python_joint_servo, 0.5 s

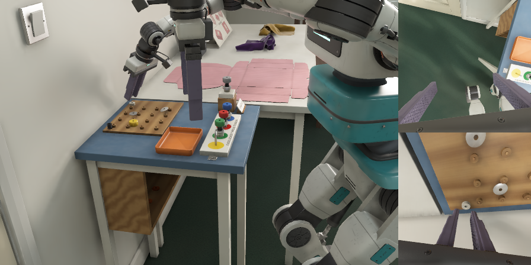R joints 99 46 -120 69 -103 58 69, 647 -456 49, 37 -30 -88, 62 79 -1, 26. L joints 118 33 -99 87 -67 98 -126, 481 166 258, 0 0 -100, 0 -100 0, 128. Torso joints 281. Base. Camera 544 917 561, -9 -89 -45, -99 12 -4
right.servo_j([1.727, 0.807, -2.089, 1.207, -1.804, 1.014, 1.210])
right.gripper.move(0.026)
left.servo_j([2.052, 0.578, -1.719, 1.520, -1.176, 1.709, -2.202])
left.gripper.move(0.128)
torso.move(0.281)
base.move(0.000, 0.000, 0.000)

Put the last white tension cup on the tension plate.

right.servo_j([1.698, 0.799, -2.089, 1.193, -1.816, 0.985, 1.216])
